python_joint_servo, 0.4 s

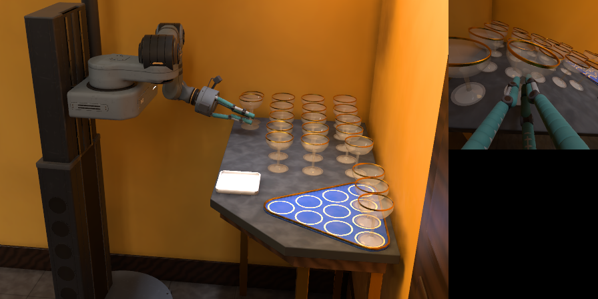R joints 6 -104 86 78 135 -93 132, 442 341 61, 96 -8 -28, 20 -52 83, 15. Torso joints 819. Base. Camera 672 -1604 801, -15 90 -40, 99 17 1
arm.servo_j([0.100, -1.820, 1.508, 1.362, 2.359, -1.626, 2.307])
arm.gripper.move(0.015)
torso.move(0.819)
base.move(0.000, 0.000, 0.000)

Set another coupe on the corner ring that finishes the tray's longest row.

arm.servo_j([0.353, -2.030, 1.233, 1.741, 2.269, -1.586, 2.394])
arm.gripper.move(0.010)
